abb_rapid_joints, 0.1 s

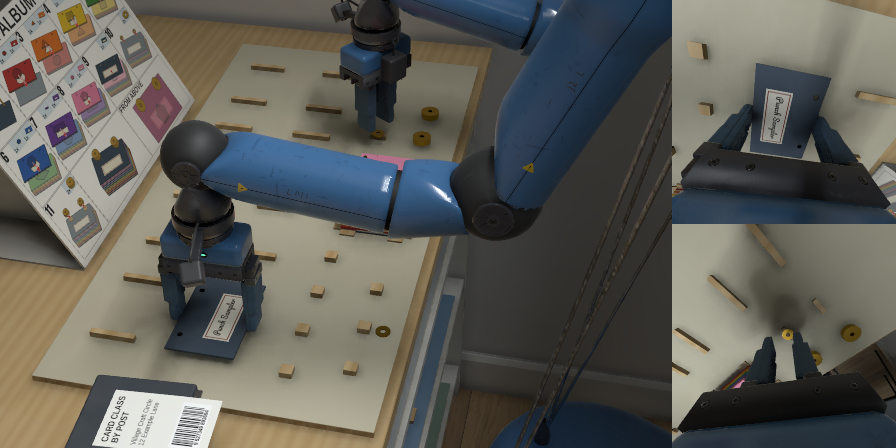R joints -7 2 106 0 -108 -141, 443 -169 52, 0 0 -100, -52 -85 0, 26. L joints 6 16 84 0 -100 -93, 532 258 29, 0 -1 -100, 100 4 0, 83. Torso joints 730. Base. Camera 105 1167 918, 23 -76 -61, -96 -27 -2
T_ROB_R: MoveAbsJ [-7.4,2.4,105.5,-0.2,-107.8,-141.2], vmax, fine, tool0;
T_ROB_R: g_MoveTo 26.3;
T_ROB_L: MoveAbsJ [5.5,16.0,83.7,0.3,-99.9,-93.4], vmax, fine, tool0;
T_ROB_L: g_MoveTo 83.0;
Set_torso [729.6];
Set_base [0.0,0.0,0.0];

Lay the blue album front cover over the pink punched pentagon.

T_ROB_L: MoveAbsJ [5.4,16.0,83.6,0.3,-99.8,-93.3], vmax, fine, tool0;
T_ROB_L: g_MoveTo 75.0;
Set_base [0.0,0.1,0.0];
